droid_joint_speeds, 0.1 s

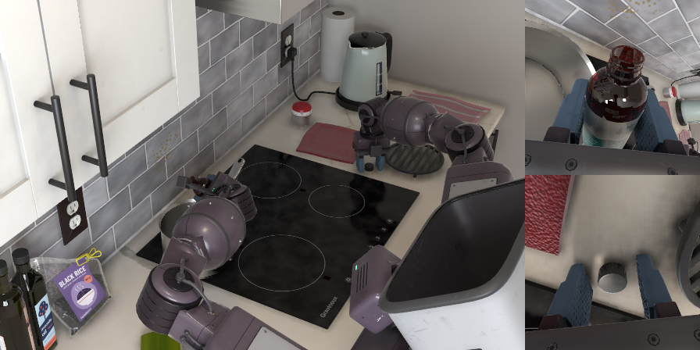R joints -36 110 49 60 -64 78 -152, 597 -751 8, 0 0 -100, -78 -63 0, 46. L joints 144 36 -90 92 43 -49 -54, 777 -196 196, 76 -53 -38, -19 -74 64, 46. Torso joints 91. Camera -47 1019 1220, 41 -72 -56, -87 -49 0

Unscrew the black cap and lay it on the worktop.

[0.23, -0.12, 0.18, 0.02, -0.34, 0.27, 0.07, 0.51, -0.14, 0.04, 0.20, -0.01, 0.29, 0.14, 0.20, 0.62, 0.000]
